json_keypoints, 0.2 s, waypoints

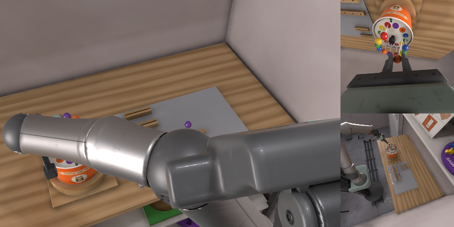R 491 334 263, 60 -14 -78, -5 98 -21, 22. Camera -118 286 944, 61 -28 -74, -39 -92 3
{"arm": {"points": [418.6, 351.3, 356.8, 492.1, 313.4, 267.3, 490.1, 354.9, 258.2]}}

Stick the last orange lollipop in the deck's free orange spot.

{"arm": {"points": [417.0, 353.8, 327.1, 491.8, 324.3, 237.4, 490.4, 344.0, 232.0]}}
